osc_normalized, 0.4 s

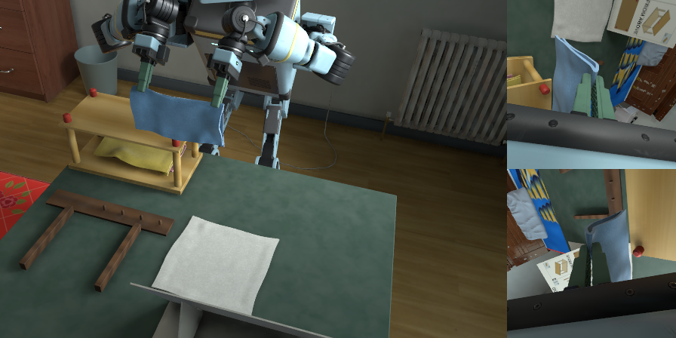R 667 -106 326, 64 0 -77, -77 0 -64, 5. L 668 93 328, 64 -4 -77, 77 -1 64, 4. Base. Camera 1633 410 981, -75 -16 -65, -27 96 7

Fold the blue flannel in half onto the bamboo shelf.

[0.000, 0.000, 0.000, 0.000, 0.000, 0.000, 1.00, 0.000, 0.000, 0.000, 0.000, 0.000, 0.000, 1.00, -0.049, -0.361, 0.000]
